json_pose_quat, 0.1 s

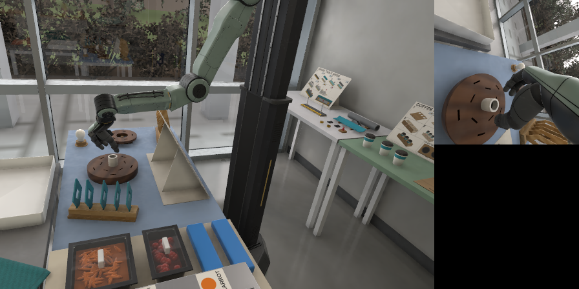R 557 -161 887, -43 -9 -90, 41 -91 -11, 63, tips 20 15 149, 30 97 150, 8 97 150, -13 48 80. Base. Camera 815 974 1486, -52 -73 -44, -84 53 11
{"arm": {"position": [0.557, -0.161, 0.887], "rotation": [0.006, -0.951, -0.216, 0.223], "gripper": 0.063, "thumb": [0.020, 0.015, 0.149], "index": [0.030, 0.097, 0.150], "middle": [0.008, 0.097, 0.150], "ring": [-0.013, 0.048, 0.080]}, "base": [0.000, 0.000, 0.000]}

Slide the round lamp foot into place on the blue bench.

{"arm": {"position": [0.554, -0.160, 0.860], "rotation": [0.006, -0.950, -0.216, 0.224], "index": [0.031, 0.097, 0.150]}}
